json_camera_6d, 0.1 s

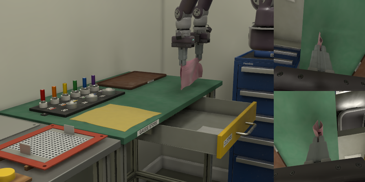R 314 -173 1877, 1 97 24, 86 11 -49, 3. L 211 -130 1708, 1 97 24, -87 -11 49, 2. Base. Camera 1262, -1 -97 -23
{"right": {"position": [0.314, -0.173, 1.877], "rotation": [0.503, -0.207, 0.839, 0.864, 0.113, -0.490], "gripper": 0.003}, "left": {"position": [0.211, -0.130, 1.708], "rotation": [-0.501, 0.212, -0.839, -0.866, -0.107, 0.489], "gripper": 0.002}, "base": [0.000, 0.000, 0.000]}

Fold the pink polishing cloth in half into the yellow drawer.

{"right": {"position": [0.313, -0.172, 1.879], "rotation": [0.504, -0.205, 0.839, 0.864, 0.112, -0.491], "gripper": 0.000}, "left": {"position": [0.211, -0.130, 1.711], "rotation": [-0.501, 0.210, -0.840, -0.865, -0.106, 0.490], "gripper": 0.001}, "base": [-0.036, 0.043, 0.000]}
